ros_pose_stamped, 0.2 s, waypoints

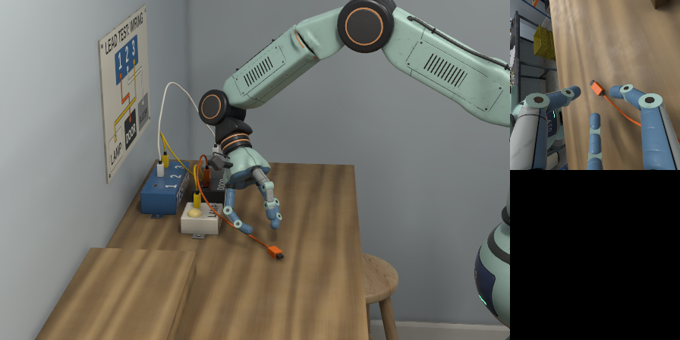R 476 26 906, -38 62 -69, 39 -56 -73, 50, tips 0 -33 147, 29 17 146, -28 17 147. Base. Camera 384 1512 1557, 7 -94 -34, -100 -7 0
pose: {position: {x: 0.4756, y: 0.0265, z: 0.9063}, orientation: {x: -0.879, y: -0.268, z: 0.100, w: 0.382}}
gripper: {position: 0.0499}
thumb: {thumb_x: 0.0000, thumb_y: -0.0327, thumb_z: 0.1465}
index: {index_x: 0.0288, index_y: 0.0167, index_z: 0.1464}
middle: {middle_x: -0.0283, middle_y: 0.0168, middle_z: 0.1465}
base: {forward: 0.0000, left: 0.0000, turn_left: 0.000}

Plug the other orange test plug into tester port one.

pose: {position: {x: 0.4726, y: 0.0355, z: 0.9036}, orientation: {x: -0.876, y: -0.252, z: 0.115, w: 0.395}}
gripper: {position: 0.0504}
thumb: {thumb_x: 0.0000, thumb_y: -0.0322, thumb_z: 0.1463}
index: {index_x: 0.0289, index_y: 0.0164, index_z: 0.1460}
middle: {middle_x: -0.0282, middle_y: 0.0168, middle_z: 0.1466}
base: {forward: 0.0000, left: -0.0001, turn_left: 0.000}
